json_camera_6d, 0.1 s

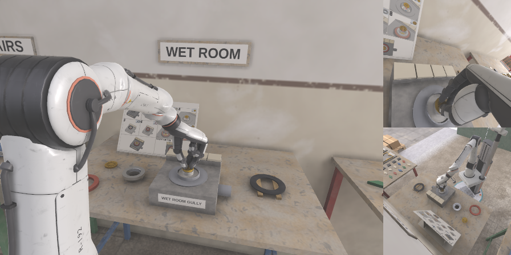R -15 137 836, -2 94 35, 82 -18 54, 1, tips 21 54 176, 34 77 178, 9 76 177, -15 61 80, -31 59 72. Base. Camera 548, 3 -94 -35
{"arm": {"position": [-0.015, 0.137, 0.836], "rotation": [-0.573, -0.293, 0.766, 0.820, -0.183, 0.543], "gripper": 0.001, "thumb": [0.021, 0.054, 0.176], "index": [0.034, 0.077, 0.178], "middle": [0.009, 0.076, 0.177], "ring": [-0.015, 0.061, 0.080], "little": [-0.031, 0.059, 0.072]}, "base": [0.000, 0.000, 0.000]}

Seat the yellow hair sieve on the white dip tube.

{"arm": {"position": [-0.016, 0.144, 0.838], "rotation": [-0.572, -0.293, 0.767, 0.820, -0.182, 0.542], "gripper": 0.000, "thumb": [0.022, 0.061, 0.174], "index": [0.033, 0.072, 0.177], "middle": [0.009, 0.074, 0.176], "ring": [-0.015, 0.061, 0.079], "little": [-0.030, 0.059, 0.073]}, "base": [0.000, 0.000, 0.000]}
